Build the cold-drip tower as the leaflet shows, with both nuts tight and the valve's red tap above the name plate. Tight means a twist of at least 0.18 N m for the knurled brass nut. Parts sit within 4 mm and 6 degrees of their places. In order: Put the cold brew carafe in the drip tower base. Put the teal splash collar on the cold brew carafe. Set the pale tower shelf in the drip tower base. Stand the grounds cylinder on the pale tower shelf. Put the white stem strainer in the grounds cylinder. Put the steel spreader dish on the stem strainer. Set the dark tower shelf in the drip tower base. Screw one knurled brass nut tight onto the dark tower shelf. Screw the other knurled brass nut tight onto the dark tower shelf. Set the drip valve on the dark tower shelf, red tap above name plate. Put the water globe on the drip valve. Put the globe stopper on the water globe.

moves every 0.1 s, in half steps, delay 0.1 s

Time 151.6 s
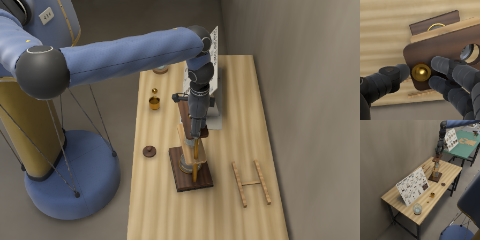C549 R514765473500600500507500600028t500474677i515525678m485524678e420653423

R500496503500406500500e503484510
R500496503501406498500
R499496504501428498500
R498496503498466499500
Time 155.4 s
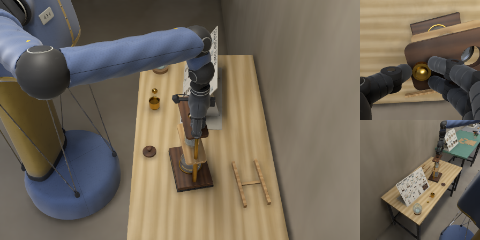C549 R514765473500600500511500599024t500476676i515521677m485524678e420653423

Ri500501500
R498496503500478500500i500499500
R500498503500440500500e504488508
R500498503500414500500
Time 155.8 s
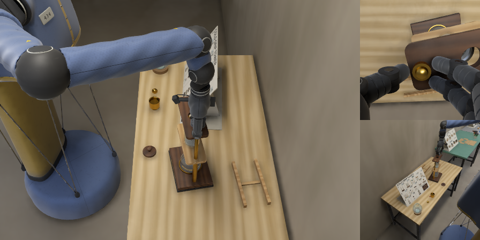C549 R514765473500600500504500600028t500474676i515526678m485524678e420653423

R499496504498408499500
R499496504501408498500e501484508
R498498503501406498500
R498496503500406500500
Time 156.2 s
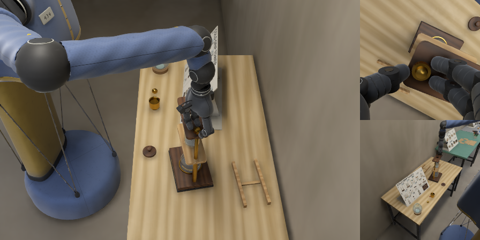C549 R514765473500600500433500575028t500474676i515525678m485524678e420647425

R498498503500432500500e504486511
R500496503500470500500
hold
hold
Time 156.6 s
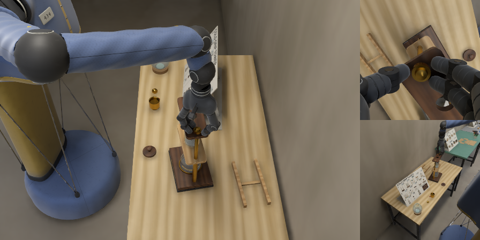C549 R514765473499600500409499542028t500474676i515525678m485524678e421645427

Rm500499500
Rt500504500i500496500m500495500
R498498503
Ri500496500m500495500
Rt500504500i500496500m500495500
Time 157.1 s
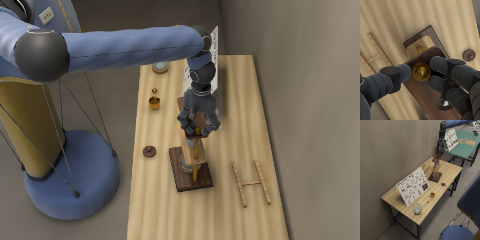C549 R514765473499600500409499542022t500477676i515522678m485521678e421645427

Rt500504500i500496500m500495500
Rt500499500i500496500m500500499
Ri500495500m500501499
Rt500503499i500498499m500496498
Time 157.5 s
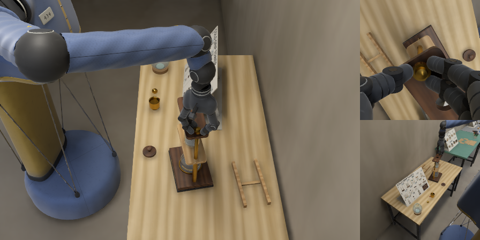C549 R514765473499600500409499542017t500479677i515518678m485519679e421645427

Rt500510497i500494498m500491498
Rt500513496i500493497m500489497
Rt500511496
Ri500492497
